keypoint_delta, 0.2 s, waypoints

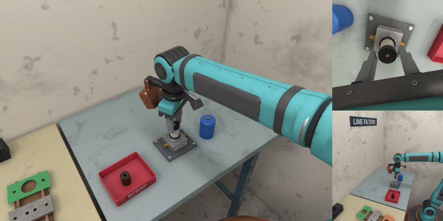R 8 570 558, 0 100 0, -49 0 -87, 43. Camera 674, -2 67 74, 100 3 0

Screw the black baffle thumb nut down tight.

R500499500470501508531501492
